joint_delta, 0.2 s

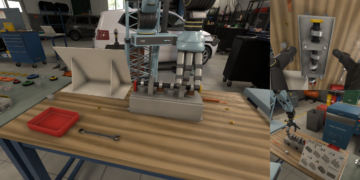R joints 2 37 2 100 -2 44 24, 739 -10 187, -1 -1 -100, 92 -39 -1, 98, tips 0 -62 176, 30 125 157, 0 59 178, -30 122 159. Torso joints 579. Base. Camera 1221 -312 394, -87 16 -47, 18 98 0

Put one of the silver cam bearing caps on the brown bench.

R499511499502500486501500t500500500i500501500m500500500r500503497 B500500500
